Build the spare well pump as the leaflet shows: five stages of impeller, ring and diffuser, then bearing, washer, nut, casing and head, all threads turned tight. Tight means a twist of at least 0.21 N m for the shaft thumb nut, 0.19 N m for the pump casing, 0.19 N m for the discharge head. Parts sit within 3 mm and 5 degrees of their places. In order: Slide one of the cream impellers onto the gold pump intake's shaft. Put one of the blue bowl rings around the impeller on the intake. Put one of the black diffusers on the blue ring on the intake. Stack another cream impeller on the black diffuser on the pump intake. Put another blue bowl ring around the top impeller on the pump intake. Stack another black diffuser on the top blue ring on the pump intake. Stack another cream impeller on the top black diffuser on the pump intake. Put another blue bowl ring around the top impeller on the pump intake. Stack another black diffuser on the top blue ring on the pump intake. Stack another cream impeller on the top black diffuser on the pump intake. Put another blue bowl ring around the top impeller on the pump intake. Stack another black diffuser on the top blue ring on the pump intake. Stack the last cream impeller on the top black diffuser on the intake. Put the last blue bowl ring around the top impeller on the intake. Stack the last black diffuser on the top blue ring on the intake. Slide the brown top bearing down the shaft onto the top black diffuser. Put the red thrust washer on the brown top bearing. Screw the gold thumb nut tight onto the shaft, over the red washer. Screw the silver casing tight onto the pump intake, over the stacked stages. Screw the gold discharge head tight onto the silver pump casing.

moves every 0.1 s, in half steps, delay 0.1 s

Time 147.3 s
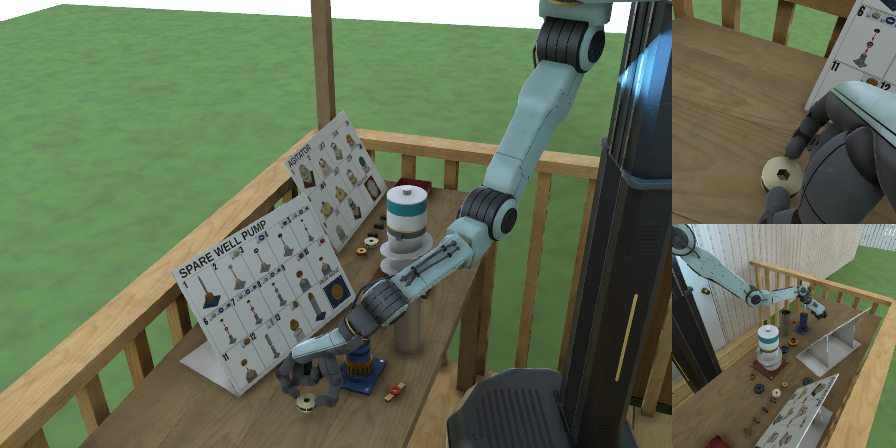C530 R478734483483592465410500543019t523529629i523582630m508553579r486550571e577673554

R514400518i501493498m500501498
R522404528500498498500t500507498i501492498r500501498
R531416541500496498500m500501499r500501498
R541432549500496500500t500508497i501492497r500501499
R548436555500496500500
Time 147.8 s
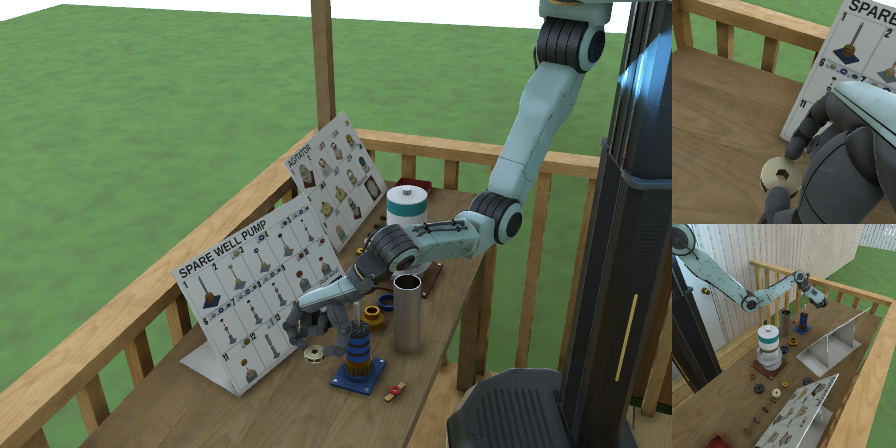C530 R484709491484592464409500541020t523529629i523582631m508554576r486551567e582679560

R550434558500494498500
R549432562500494498500
R550434564500496498500
R550450564500496498500
R547472561502496499500
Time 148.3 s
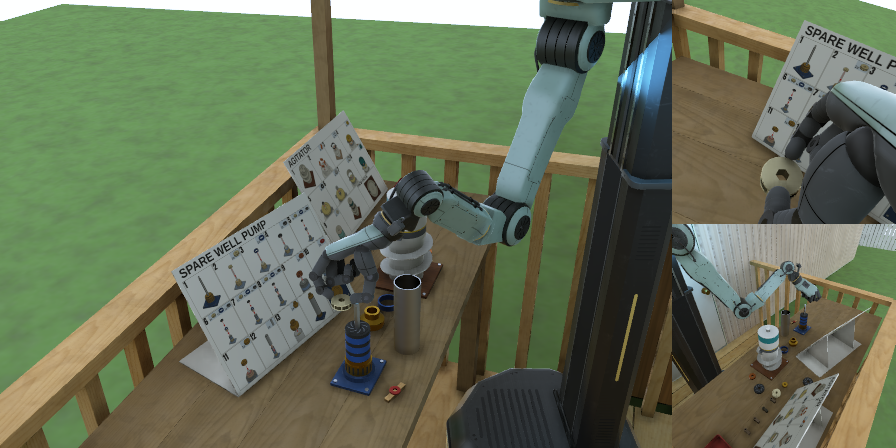C530 R500690509485592463407500537020t523529629i523582631m508554576r486551567e591688571

R533502543
R514526518500498498500
R501526502
hold
R500500500
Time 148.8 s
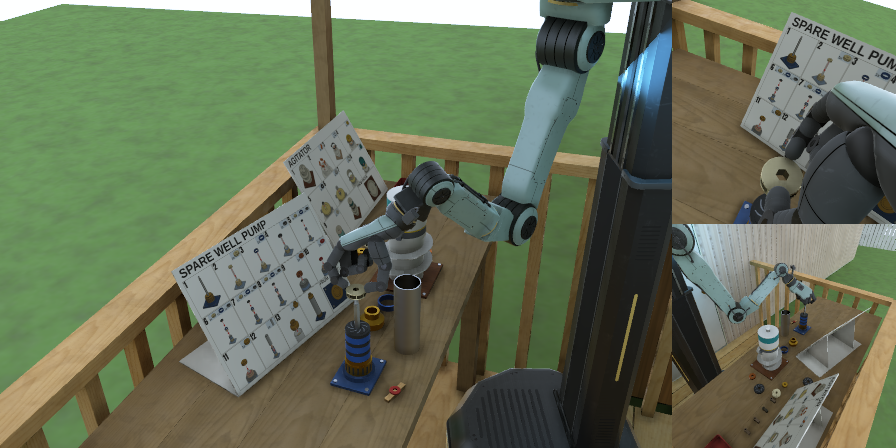C530 R504693514487592463406500535020t523529629i523582631m508554576r486551567e595691576

hold
hold
hold
R500500502500498500500
R500502502500494500500
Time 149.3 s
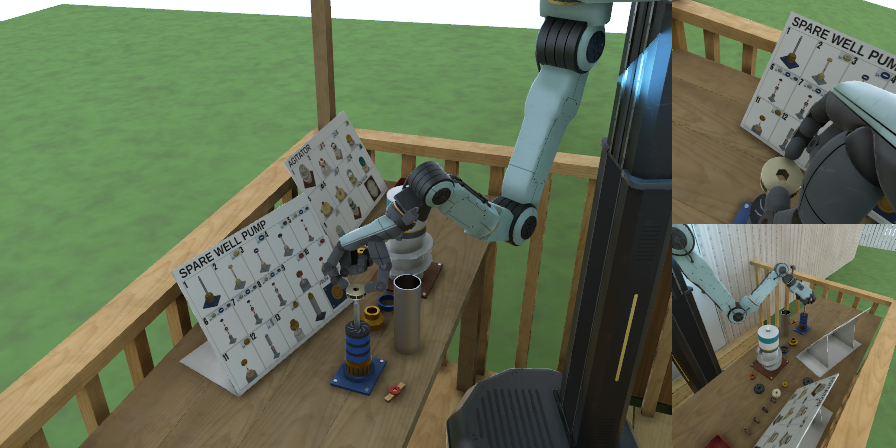C530 R504693515487592463406500535020t523529629i523582631m508554576r486551567e595690576

R499504504500488500500
R499504504500486500500
R499506504500490500500
R500508502
R500510500500498500500
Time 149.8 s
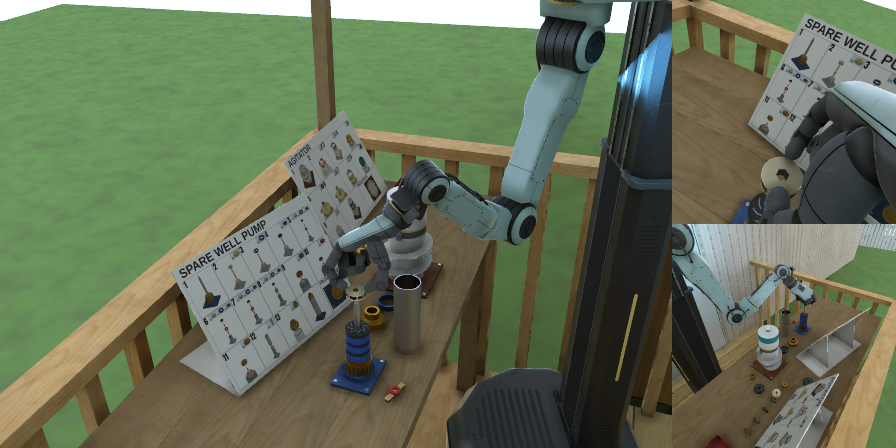C530 R504694515490592462404500526020t523529629i523582631m508554576r486551567e595691578

R500510500
R500510500
R500510500
R500510500
R500508500
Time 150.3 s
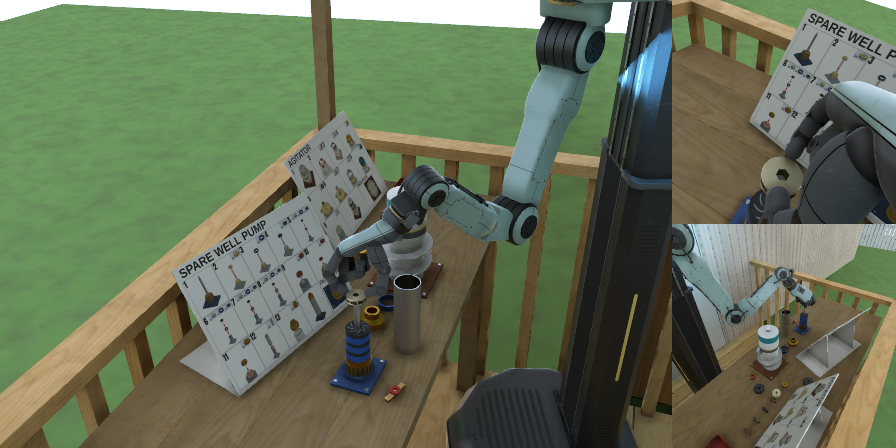C530 R504697515490592462403500526020t523529629i523582631m508554576r486551567e597692579

R500508500
R500510500
R500510502
R500510502
R500508500t499508497
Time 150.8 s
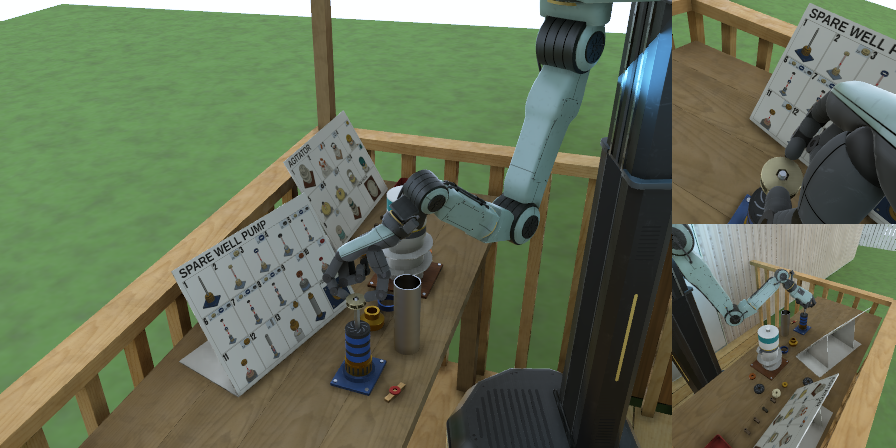C530 R504700515490592462403500526020t523529629i523582631m508554576r486551567e598692580

R500506500
hold
hold
R500510500
R500524500
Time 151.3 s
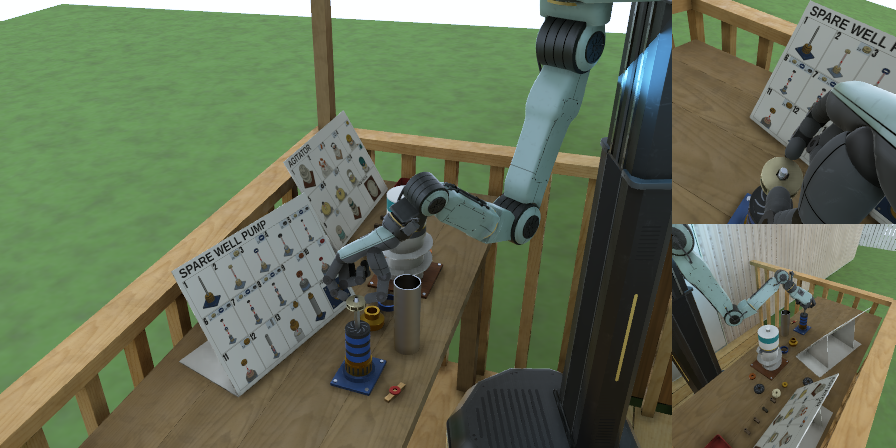C530 R504701515490592462403500526020t522529629i523582631m508554576r486551567e598692580

R500540500
R500550500
R500544500
R500532500
R500522500
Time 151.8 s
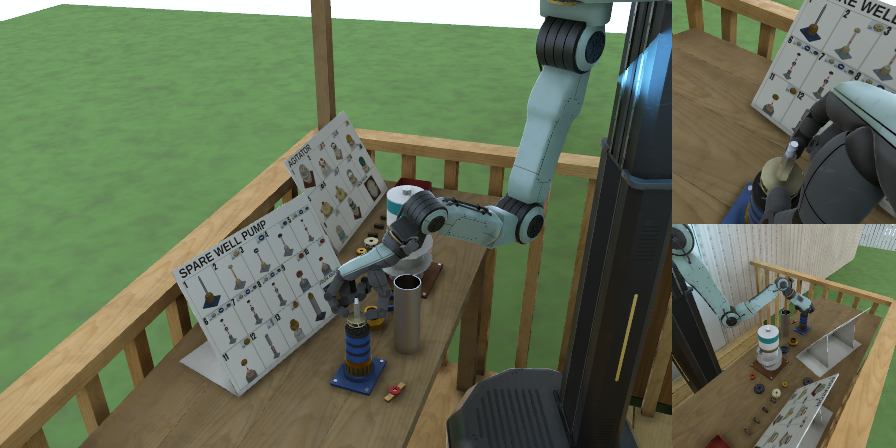C530 R504712515490592462403500526020t522529629i523582631m508554576r486551567e601694583

R500514502
R500508500
hold
hold
Rt499508497
Rt499505502i500497504
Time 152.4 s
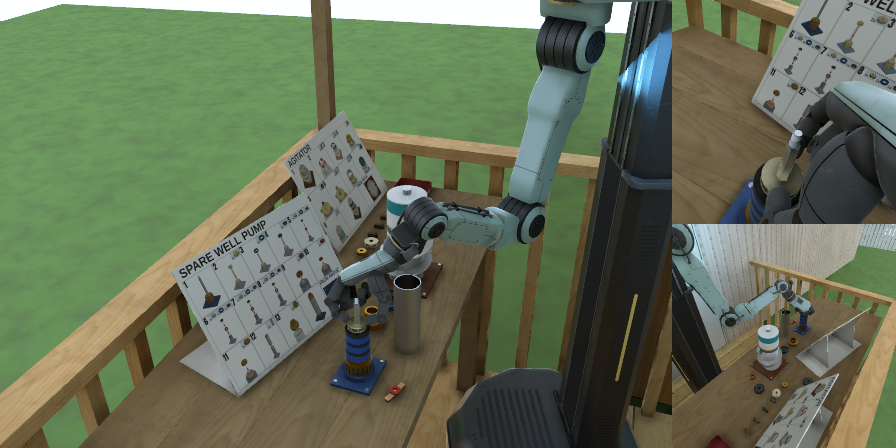C530 R504714515490592462403500526020t522529629i523582631m508554576r486551567e603694583

Rt501496513i498512516m500499504r500499502
Rt498475520i496532519m500500507r500498506
Rt497462515i497540510m500500507r500498509
R498500500t499469505i500526501m500500507r500498510
Rt500482498m500500506
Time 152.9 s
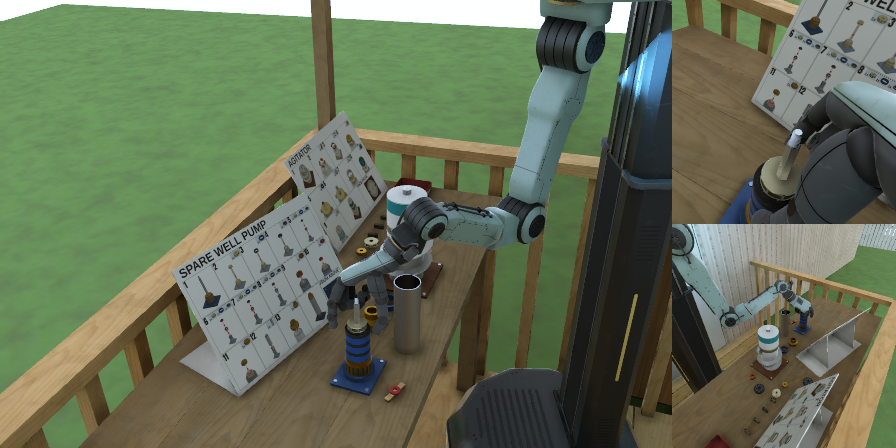C530 R504714515490592462403500526059t520506650i519615650m508553582r487549573e603694584

Rt500492498i501502499m500499505
hold
R500500500
R500496500t500506501i500499500
R500478500t500510501i500496500
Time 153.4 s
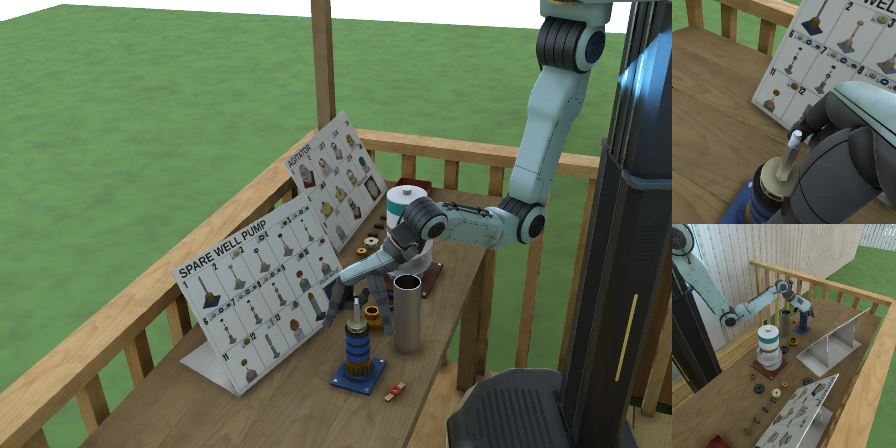C530 R504714515490592462403500526080t520487648i520620650m508552589r487548580e602694583

R500456500t500511501i500494500
R500430500t500510500i500495499
R500412500t499510500i499499498
R500410498504494499500t500511500
R499422498509488498500t500511500i500497499
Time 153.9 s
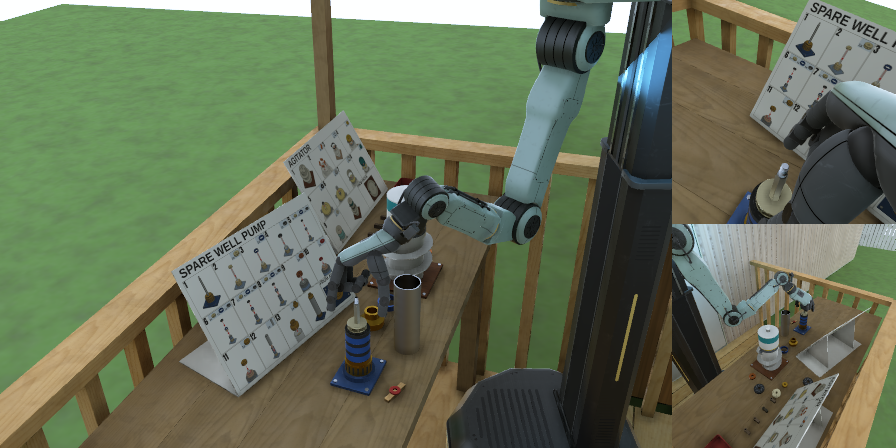C530 R504697515490592462403500525057t519505649i520609651m508552589r487548580e596691578

R497450497513480497500t500503500i500493500
R497478497519474497500t500502500i500490500
R499490496521472497500t500502500i500497500
R499496496517476498500i500497500
R499508498511482499500t500499500i500500499
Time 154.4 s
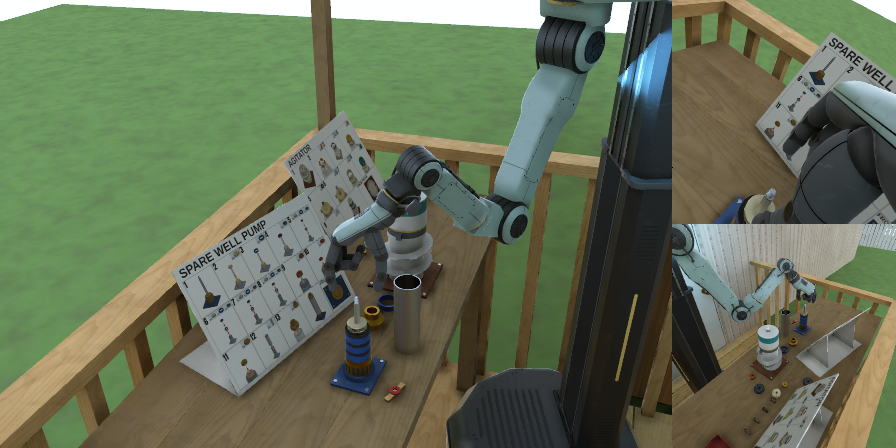C530 R504688515499597476400500504045t520513649i519601650m508552589r487548580e588687573

R500516500506490500500t500503500i500495500m500500499r500500498
R500512500504496501500t500501500i500500499m500500501r500501500
Ri500499500m500500501r500500501
Rr500500501
hold
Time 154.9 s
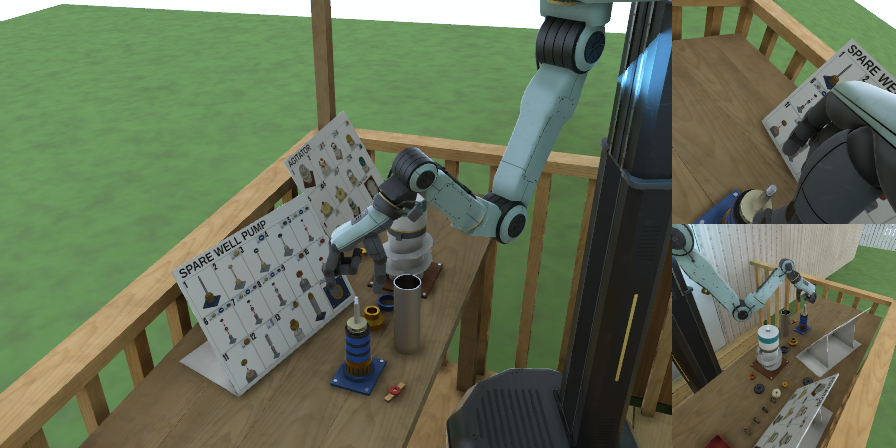C530 R504690515500598480400500498042t520514649i519599650m508552590r487548580e588687573

Ri500499500
hold
Re503494503
Re507488506
Re510484509
R500502500e512482509
Re512478509
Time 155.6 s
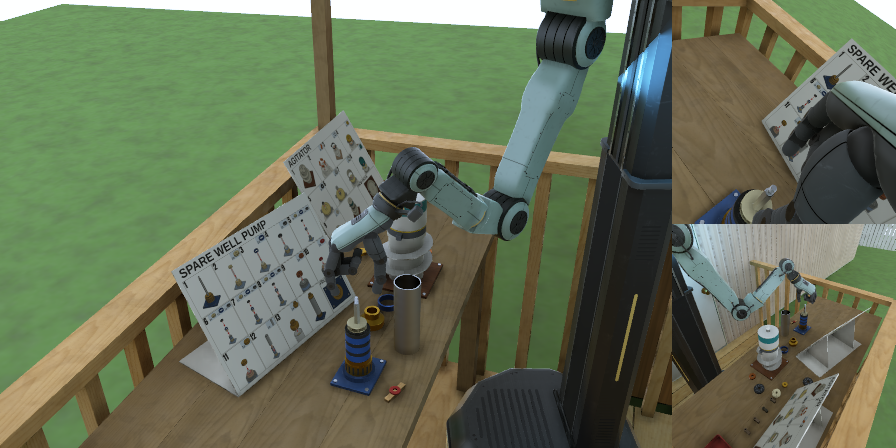C530 R504690515500598480400500498042t520514649i520598650m508552590r487548580e589685574

Re514476512
Re516472512
Re516468512
Re516468512
Re516468512
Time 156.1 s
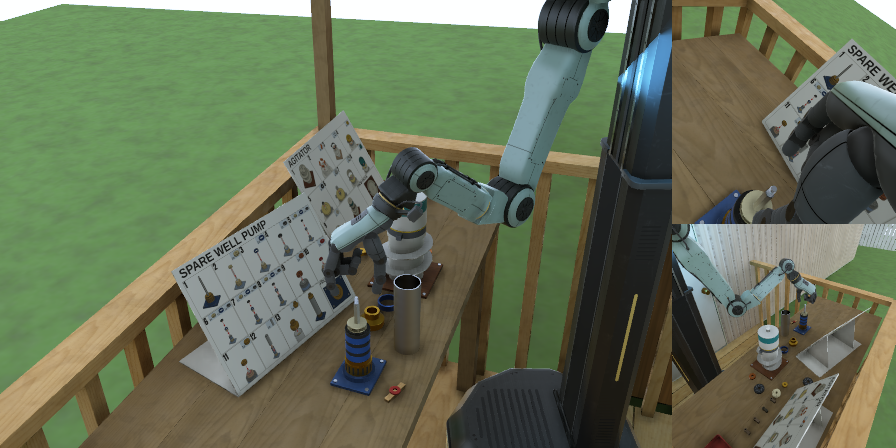C530 R504690515500598480400500498042t520514649i520598650m508552590r487548580e593678577

Re516468512
Re514466512
Re514466512
Re512466509
Re512466509
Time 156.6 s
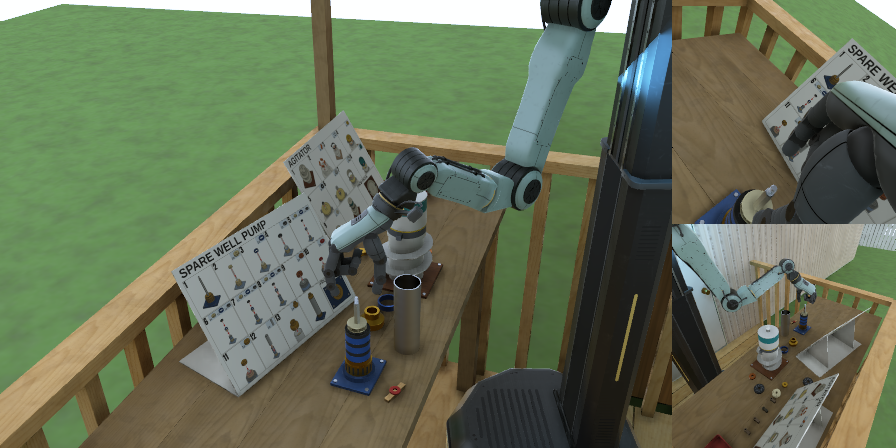C530 R504691515501598480400500498042t520514649i520598650m508552590r487548580e597668580

Re512464509
Re510468509
R502498500e507474506
Re505480503
Re503484503
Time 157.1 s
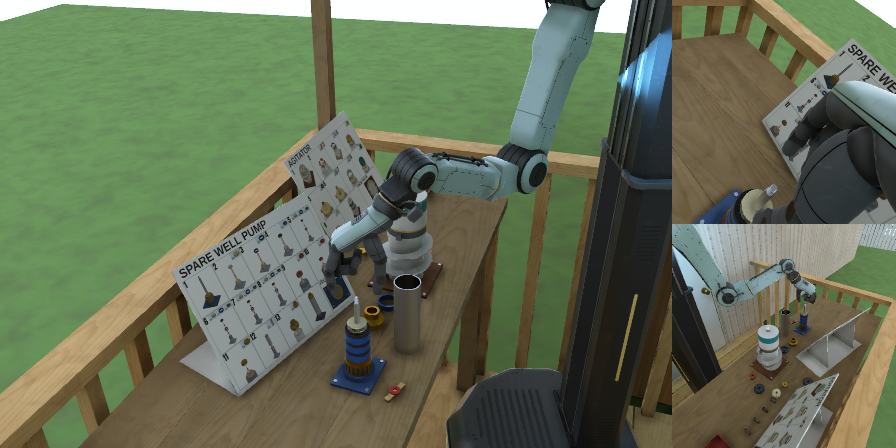C530 R504691515500598480400500498042t520514649i520598650m508552590r487548580e599660582

hold
hold
hold
hold
R499480506
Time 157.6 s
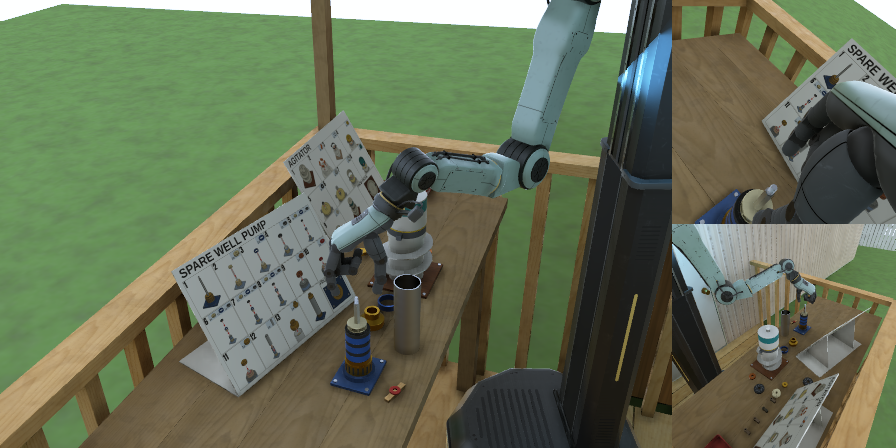C530 R504691515500598480400500498042t520514649i520598650m508552590r487548580e600658582

R495462513
R486456542504500499500
R476460572508498500500
R467476593510498500500
R465492600510498500500
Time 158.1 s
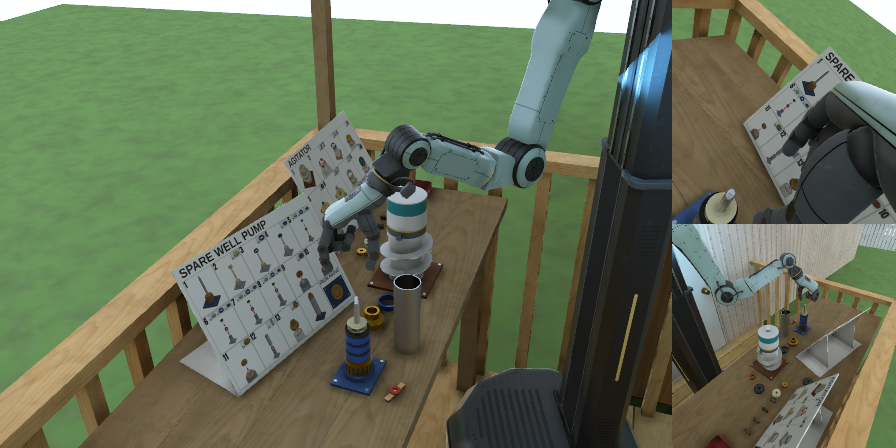C530 R499681529500599485400499497042t520514649i520598650m508552590r487548580e598657585

R467496601510500500500
R467494601512500501500
R465488599512498501500
R463484598512498501500
R463478598512500501500
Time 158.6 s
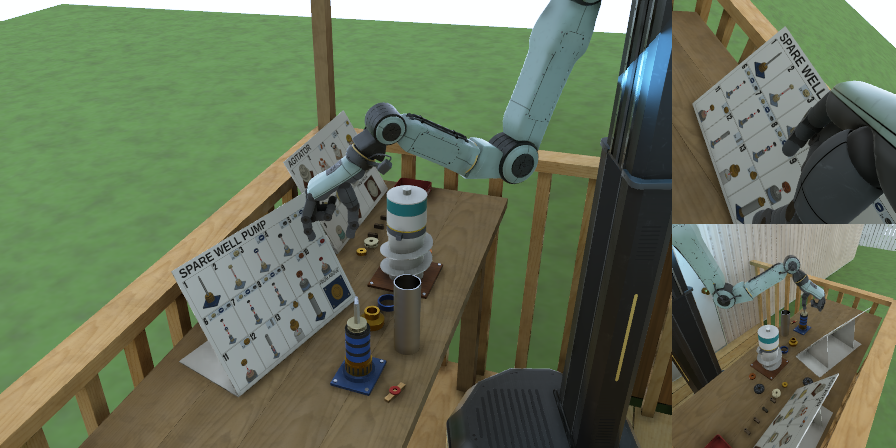C530 R491679554500600493400499495042t520514649i520598650m508552590r487548580e595658590

R466474597510500500500
R464472596510498500500
R464474596510498500500
R463482598512500501500
R463492600513500499500
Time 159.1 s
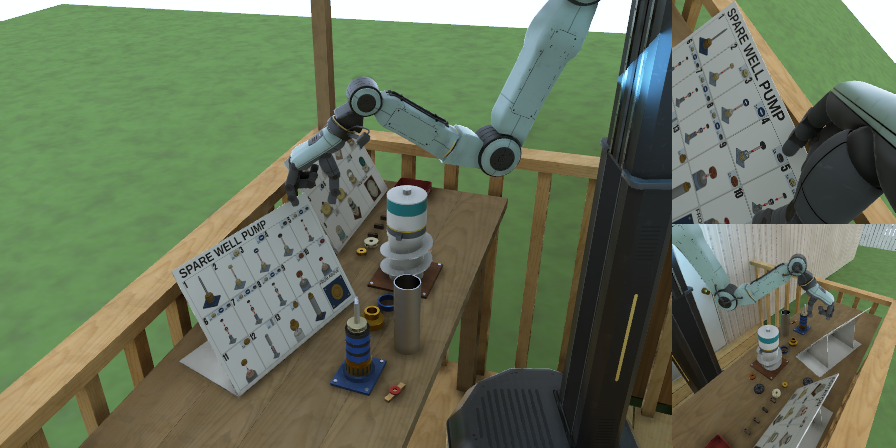C530 R480672585499600504400499494042t520514649i520598650m508552590r487548580e586655597

R461504598511500499500
R461512598510498500500
R462524596512498503500
R465536592510500502500
R467550584510500502500
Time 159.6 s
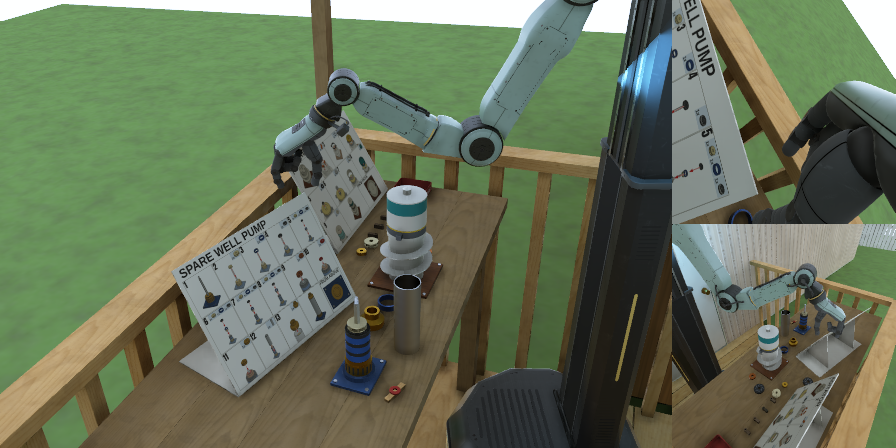C530 R470676609500599513400501493042t520514649i520598650m508552590r487548580e580652603

R471564575510498502500
R476582562508498502500
R480592549506500501500
R485598535
R489604526503500503500
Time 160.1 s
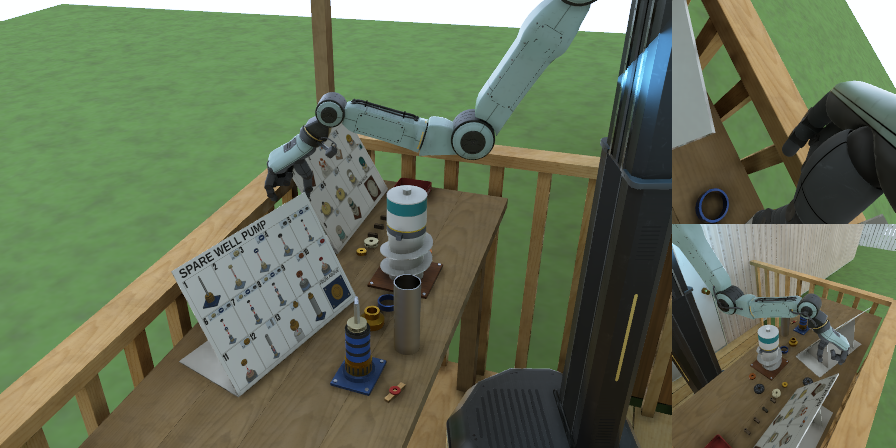C530 R463697628500598519400502492042t520514649i520598650m508552590r487548580e577650609

R493608519
R495608511503500503500
R497602505
R500596502
R500578498
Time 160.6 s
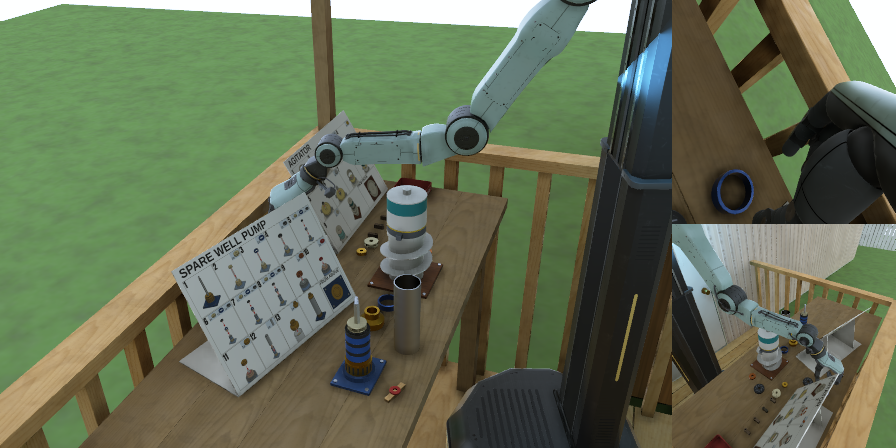C530 R461728633500598521400501492042t520514649i520598650m508552590r487548580e573648612

R501556496
R501530496
hold
hold
R500500498
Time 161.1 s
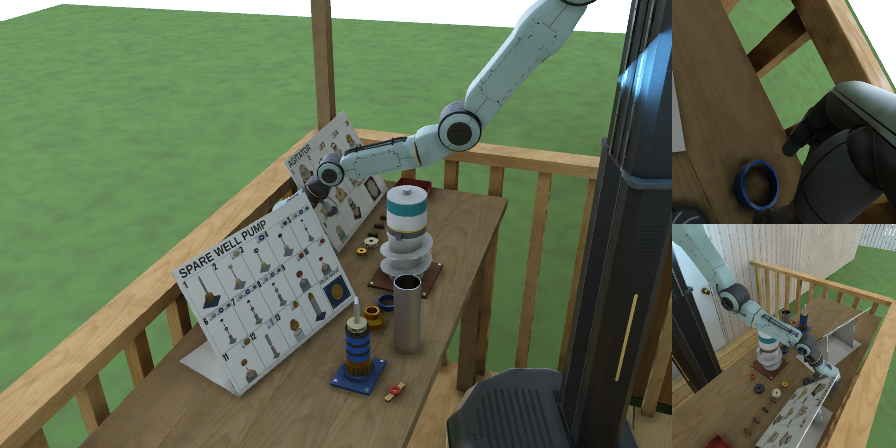C530 R461736632499598521400500492042t520514649i520598650m508552590r487548580e570646612

hold
R498508500
R499516498e485486502
R499524498
R500530500
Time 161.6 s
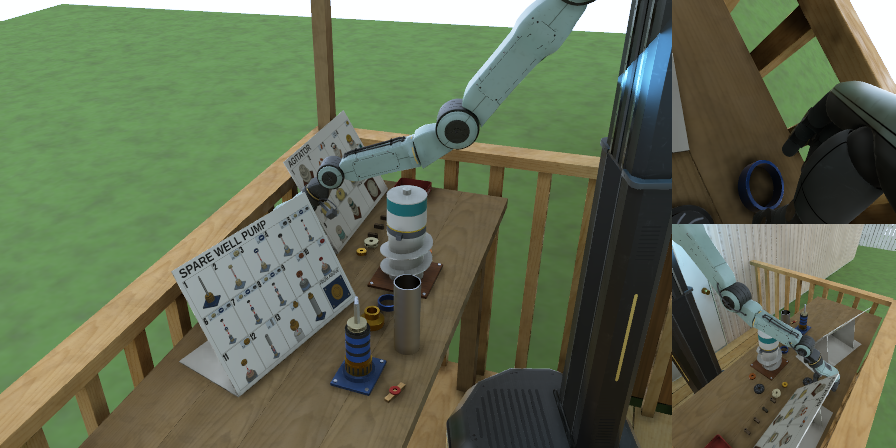C530 R461738632499598521400500492042t520514649i520598650m508552590r487548580e568645612

R500528500
R500518500
R500508500
hold
hold
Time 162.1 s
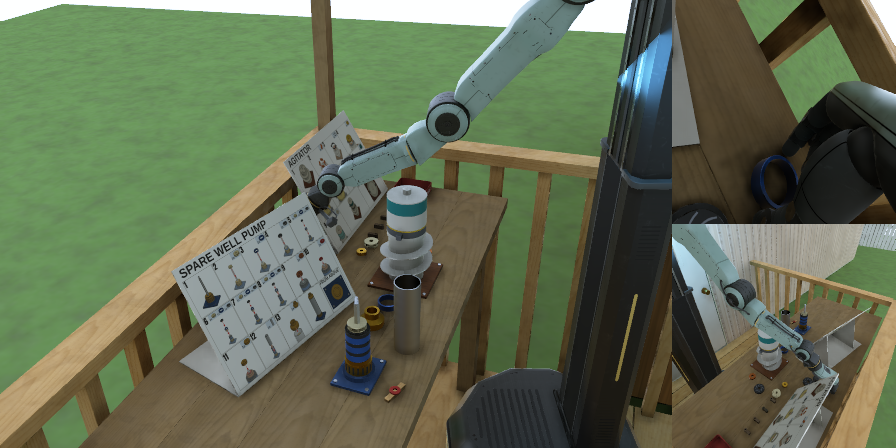C530 R461743632499598521400500492042t520514649i520598650m508552590r487548580e563640614

Ri500499500
Rt500504500i500495500
hold
Rt500504500i500495500
Rt500504500i500495500
Rt500504500i500495500
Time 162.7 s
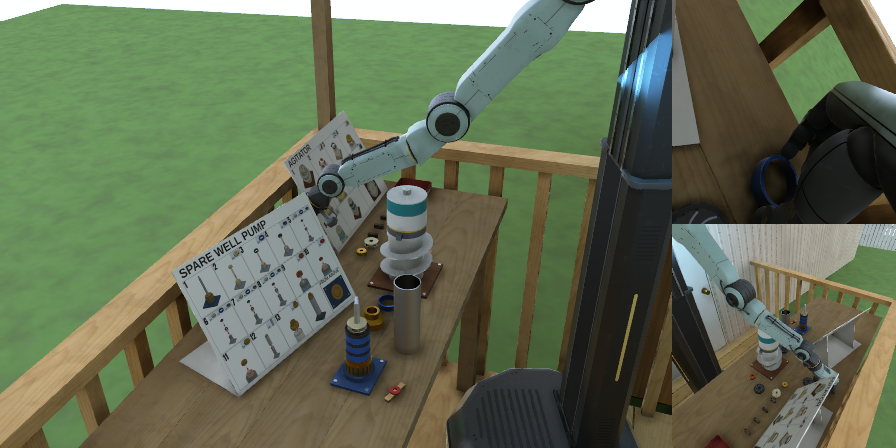C530 R461743632499598521400500492035t520518649i520592650m508552590r487548580e563640614

Rt500504500i500495500
Rt500501500i500499500
Rt500505499i500495499m500500498r500500498
Rt501511498i501490498m500499496r500500496
Rt501513498i502488498
R500492500m500500496r500500496
R500482500t501513498i502487498m500500496r500500497
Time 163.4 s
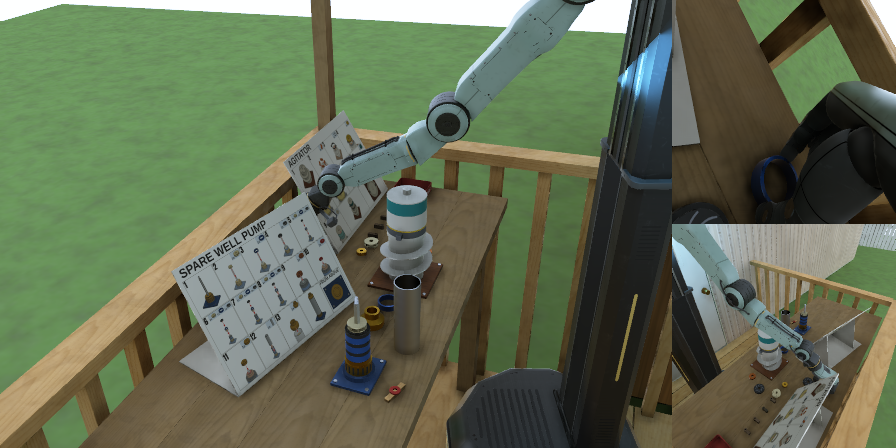C530 R461743632499598521400500492029t520522649i520588650m508551587r487548576e563640614

R500466500i501487498m500500496r500500497
R500448500m500500496r500501497
R502434499
R504424499m500500496r500501497
R502416499500500500500
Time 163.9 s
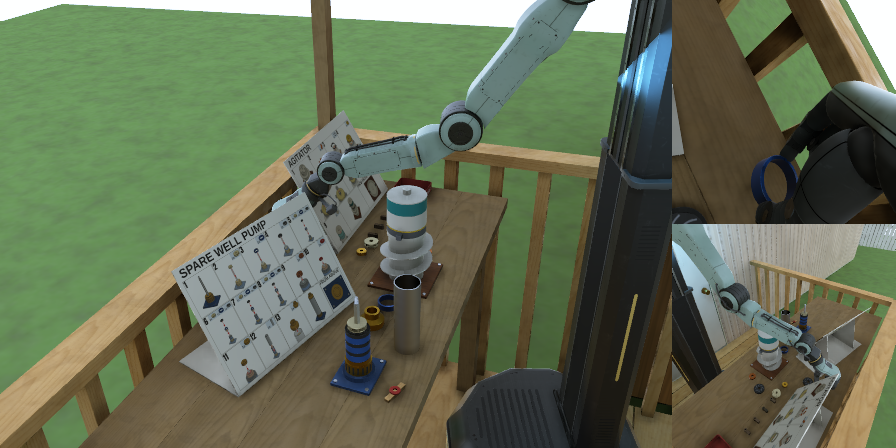C530 R461732632498598521400500492029t520522649i520588650m508552580r487549572e572646612

R504406499m500501497r500501497
R507398498
R511396497
R516396494500502498500m500501499r500501499
R527400490500504498500
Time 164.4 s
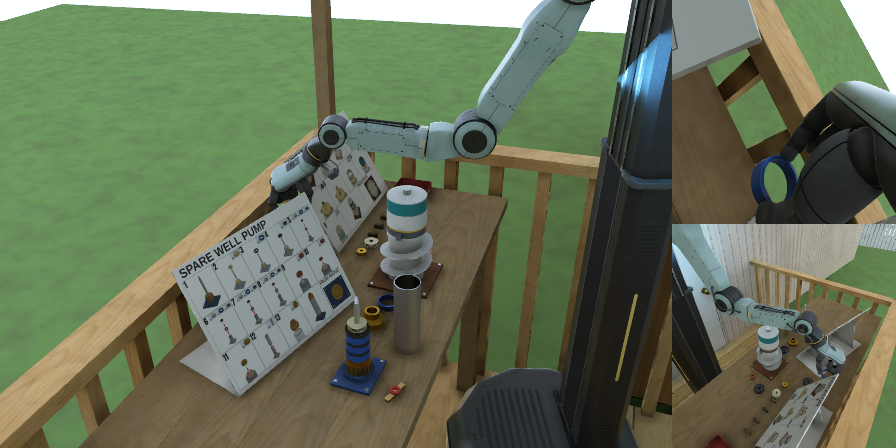C530 R463706631497598521400499492030t520522649i520588650m508553577r486551568e579651610

R539408485498506500500
R560432476498508500500
R578466470500508498500
R585506463500508498500
R587534458499508498500
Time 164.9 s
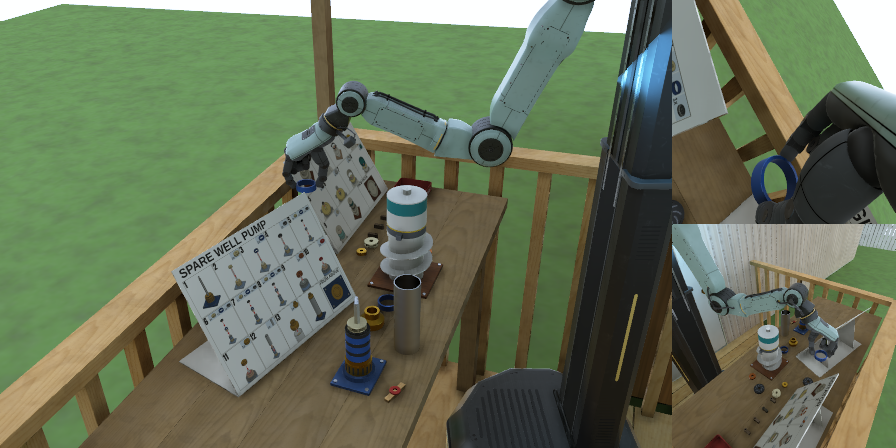C530 R477686626498598521400498497030t520522649i520588650m508554576r486551567e589655607

R580548450498508500500
R574548442500508500500
R564546431500506498500
R554544423
R542542414
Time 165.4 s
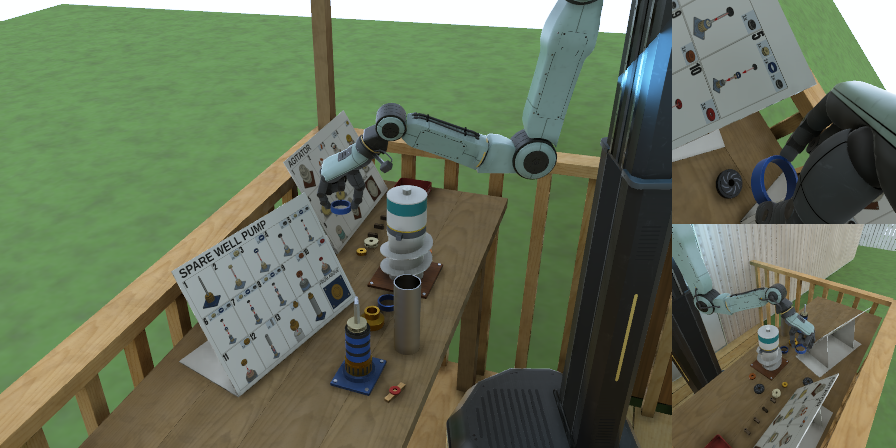C530 R498696611499598520400498505030t520522649i520588650m508554576r486551567e612661602

R529540406500500498500
R513538404
R504538402499500498500
R492536401499500498500
R483536403
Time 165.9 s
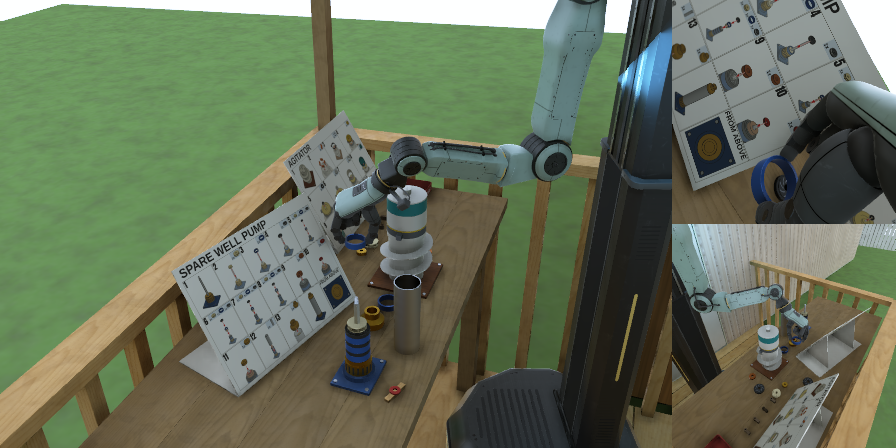C530 R505707586500598521400499505030t520522649i520588650m508554576r486551567e617662599

R475534403498502500500
R470534404
R465538407498502500500
R464542413498502500500
R468548420498502500500
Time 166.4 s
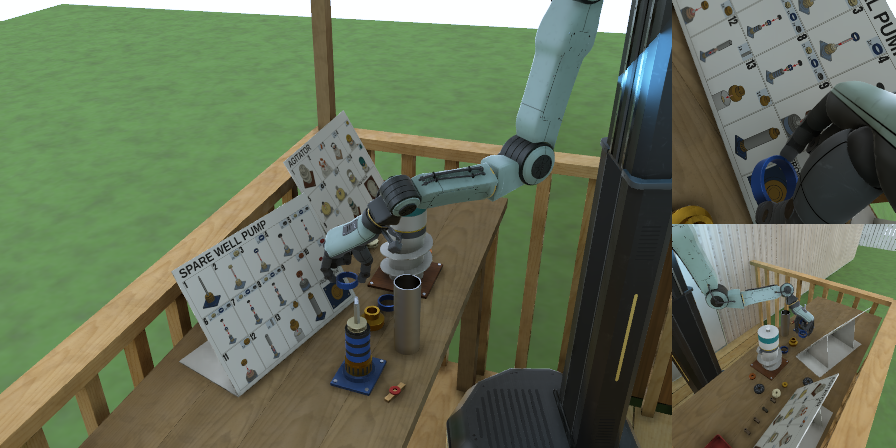C530 R498718559502598521400500507030t520522649i520588650m508554576r486551567e603659590

R472556429
R480564450498502501500
R486568466
R492558482
R497542495
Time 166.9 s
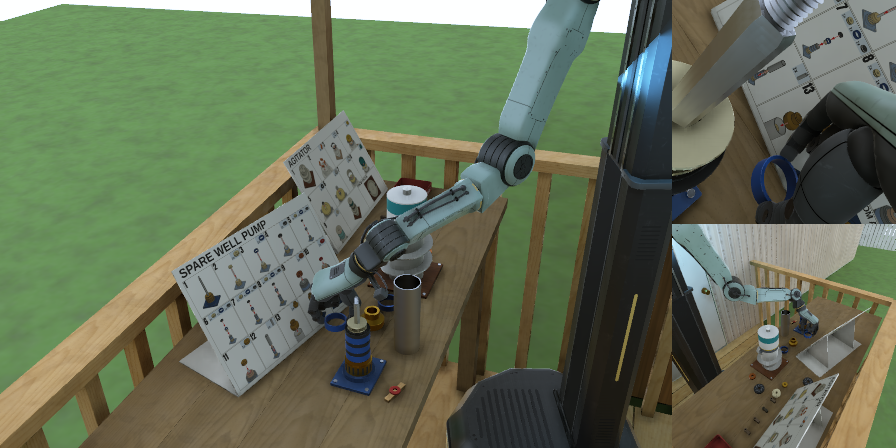C530 R491734542503598521400501509030t520522649i520588650m508554576r486551567e589653578

R500526502
hold
hold
R502500500
hold
